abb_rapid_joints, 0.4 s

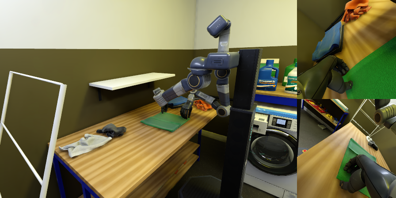R joints -11 -4 21 110 46 -107 -85, 307 -127 818, 0 9 -100, 2 100 9, 32, tips 15 21 125, 21 68 125, 4 68 125, -13 69 122, -28 70 109. L joints -6 61 -67 42 79 -56 -54, 549 -119 816, 6 5 -100, -5 100 5, 31, tips 15 -24 125, 21 -71 125, 4 -68 125, -13 -69 121, -28 -72 110. Torso joints 591. Base. Camera -273 1041 1354, 63 -72 -28, -76 -65 -3
T_ROB_R: MoveAbsJ [-11.0,-4.3,21.4,109.7,45.9,-107.2,-85.4], vmax, fine, tool0;
T_ROB_R: g_MoveTo 32.1;
T_ROB_R: Set_thumb [14.8,21.1,124.7];
T_ROB_R: Set_index [21.0,68.1,125.3];
T_ROB_R: Set_middle [4.2,68.2,125.4];
T_ROB_R: Set_ring [-12.5,69.2,121.5];
T_ROB_R: Set_little [-27.9,70.3,109.1];
T_ROB_L: MoveAbsJ [-5.7,61.0,-66.8,41.6,78.8,-56.5,-53.7], vmax, fine, tool0;
T_ROB_L: g_MoveTo 30.6;
T_ROB_L: Set_thumb [14.9,-23.9,124.6];
T_ROB_L: Set_index [21.0,-71.0,125.2];
T_ROB_L: Set_middle [3.6,-68.1,125.4];
T_ROB_L: Set_ring [-12.6,-69.2,121.4];
T_ROB_L: Set_little [-27.8,-71.6,109.6];
Set_torso [590.7];
Set_base [0.0,0.0,0.0];

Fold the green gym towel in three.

T_ROB_R: MoveAbsJ [-10.9,-4.4,21.4,109.2,46.2,-107.0,-85.7], vmax, fine, tool0;
T_ROB_R: g_MoveTo 15.4;
T_ROB_R: Set_thumb [14.8,30.3,124.4];
T_ROB_R: Set_index [21.0,59.8,125.4];
T_ROB_R: Set_middle [4.2,59.9,125.5];
T_ROB_R: Set_ring [-12.6,60.8,121.6];
T_ROB_R: Set_little [-27.0,61.8,109.2];
T_ROB_L: MoveAbsJ [-5.8,60.9,-66.9,41.3,78.7,-56.5,-53.8], vmax, fine, tool0;
T_ROB_L: g_MoveTo 16.1;
T_ROB_L: Set_thumb [14.8,-31.9,124.7];
T_ROB_L: Set_index [20.9,-65.3,125.3];
T_ROB_L: Set_middle [3.6,-59.8,125.5];
T_ROB_L: Set_ring [-12.6,-60.8,121.4];
T_ROB_L: Set_little [-27.8,-61.9,109.6];
Set_base [0.0,0.1,0.0];
